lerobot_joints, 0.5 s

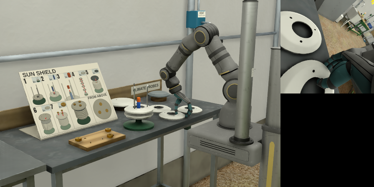R joints -22 26 -25 112 -2 68 142, 374 -36 857, 10 17 -98, -82 -54 -17, 35, tips 13 16 105, 20 64 105, 5 64 105. Torso joints 515. Base. Camera -687 1350 1355, 68 -70 -22, -72 -70 0
{"j1.pos": -21.9, "j2.pos": 25.9, "j3.pos": -24.8, "j4.pos": 112.4, "j5.pos": -1.9, "j6.pos": 68.4, "j7.pos": 142.4, "grip.pos": 44, "thumb_x.pos": 12.9, "thumb_y.pos": 16.1, "thumb_z.pos": 104.6, "index_x.pos": 20.0, "index_y.pos": 63.8, "index_z.pos": 105.3, "middle_x.pos": 5.3, "middle_y.pos": 64.2, "middle_z.pos": 105.0, "t1.pos": 515.3, "forward.pos": 0.0, "left.pos": 0.0, "turn_left.pos": 0.0}

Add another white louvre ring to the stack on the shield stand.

{"j1.pos": -23.5, "j2.pos": 19.3, "j3.pos": -25.6, "j4.pos": 111.0, "j5.pos": -6.0, "j6.pos": 75.4, "j7.pos": 140.3, "grip.pos": 25, "thumb_x.pos": 13.0, "thumb_y.pos": 24.1, "thumb_z.pos": 102.6, "index_x.pos": 19.6, "index_y.pos": 59.9, "index_z.pos": 104.7, "middle_x.pos": 5.3, "middle_y.pos": 59.4, "middle_z.pos": 104.1, "t1.pos": 515.3, "forward.pos": 0.1, "left.pos": -0.1, "turn_left.pos": 0.0}
